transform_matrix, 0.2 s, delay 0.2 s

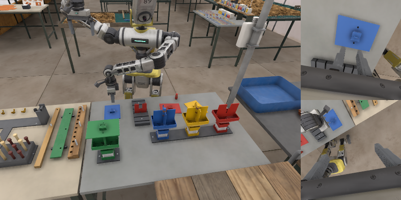R 301 -300 1317, 0 0 -100, 0 -100 0, 110. L 397 -135 926, 0 0 -100, -96 -28 0, 28. Base. Camera 1296 199 1651, -79 -8 -61, -12 99 3
right matrix: 1.000 -0.001 0.002 0.301 -0.001 -1.000 -0.001 -0.300 0.002 0.001 -1.000 1.317; gripper: 0.110
left matrix: 0.282 -0.959 -0.004 0.397 -0.959 -0.282 0.002 -0.135 -0.003 0.003 -1.000 0.926; gripper: 0.028
base: 0.000 0.000 0.000

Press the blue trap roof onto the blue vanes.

left matrix: 0.281 -0.960 -0.001 0.387 -0.960 -0.281 -0.002 -0.156 0.001 0.002 -1.000 0.915
